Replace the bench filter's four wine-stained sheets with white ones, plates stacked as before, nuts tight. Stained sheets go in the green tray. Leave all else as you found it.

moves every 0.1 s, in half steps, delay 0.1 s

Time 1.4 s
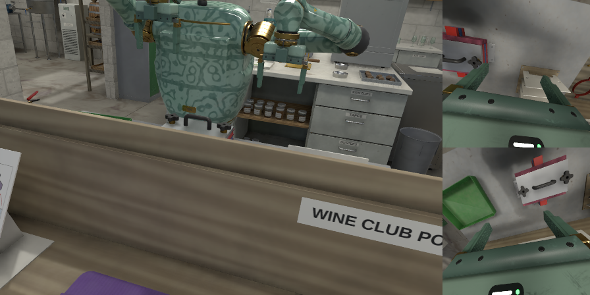C525 R454543502501600499594499465110e398494548 L546564493500600499594500465110e607529528

hold
R500492503 L500492503
R500478503e504478507 L501478501e499490499
R500466503e507462510 L501466501e499482496
R501466501e507460507 L501466501e499482496
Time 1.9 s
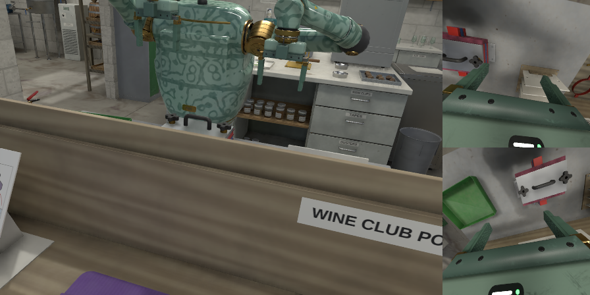C525 R454539502501600500594499465110e399490549 L546560493500600499594500465110e606527527

R500480500e503478503 L501478501e497494494
Re501492501 L500494500e497506494
hold
hold
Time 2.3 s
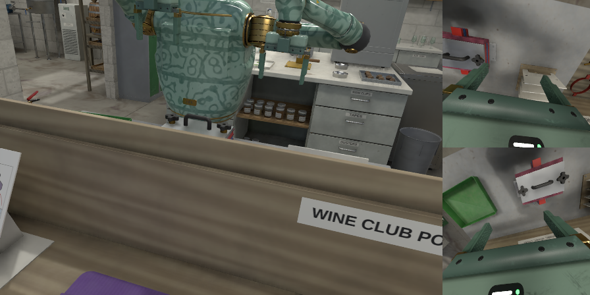C525 R454537502501600500594499465110e399487549 L546558493500600500594500465110e606527527

hold
hold
B500501500
R500500500 B499504498
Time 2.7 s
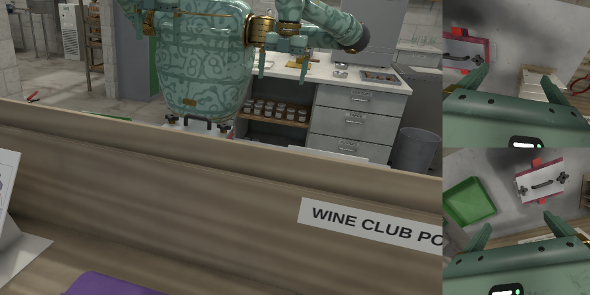C525 R454537502501600499594499465110e400487549 L546557493500600499594500465110e606527526

B498510495
B497516492
B497521490
B496526488
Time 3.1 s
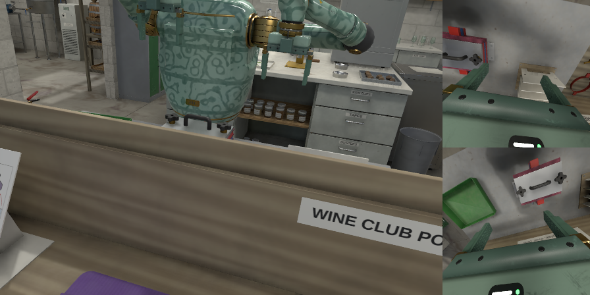C525 R458537502501600499593499463110e404487550 L550557491500600499593500463110e610527523

B495531485
B494535483
B494539481
B494542480
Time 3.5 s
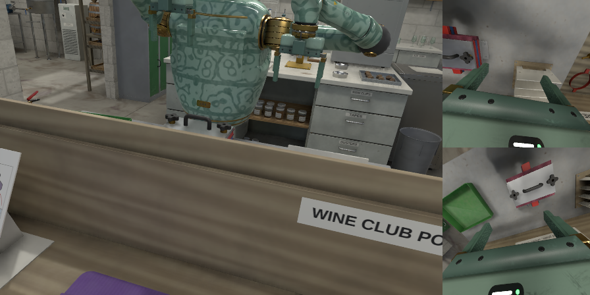C525 R466537501501600499591499459110e413487551 L557557486500600499591500459110e618527517

B493545479
B493546478
B492547477
B492548477
